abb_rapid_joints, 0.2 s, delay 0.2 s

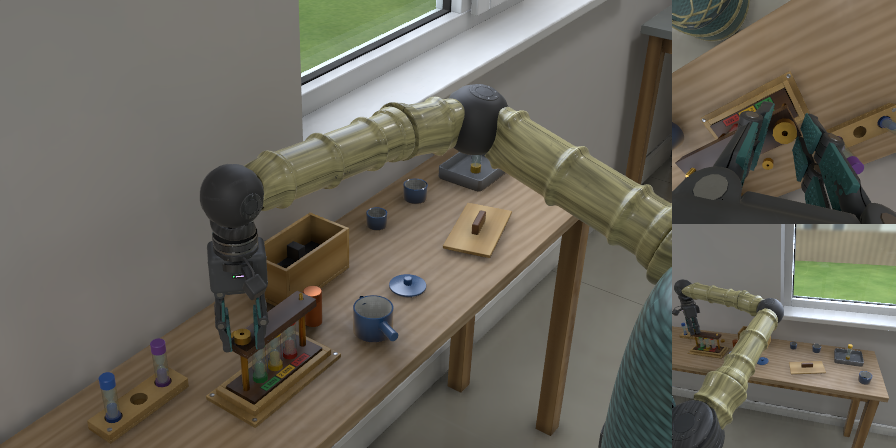R joints 103 17 90 92 103 93 -54, 719 117 137, 0 0 -100, 77 64 0, 35. Torso joints 411. Camera 11 980 1001, 45 -72 -52, -85 -53 -1
MoveAbsJ [103.1,16.8,89.9,92.1,102.6,93.2,-54.4], vmax, fine, tool0;
g_MoveTo 34.8;
Set_torso [411.4];

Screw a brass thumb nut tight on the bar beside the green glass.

MoveAbsJ [101.2,16.7,92.3,92.3,100.5,95.3,-101.6], vmax, fine, tool0;
